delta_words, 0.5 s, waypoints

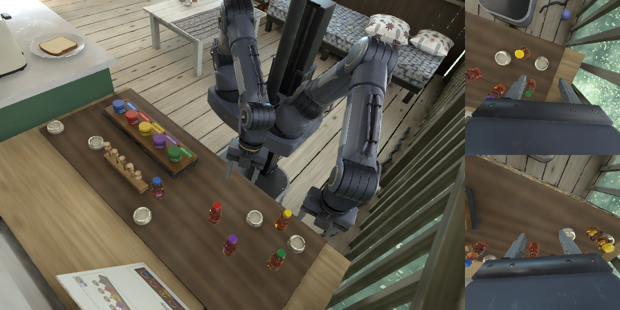R 117 684 501, -5 99 -16, 96 1 -27, 68. L 295 620 324, 5 99 10, 88 0 -47, 68. Base. Camera 1577, 10 75 65, 99 -13 0

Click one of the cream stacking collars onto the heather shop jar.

R right 57 down 52 near 90 tipnear 3 ccw 4 L right 22 down 2 near 17 tipaway 1 ccw 2 B500500500
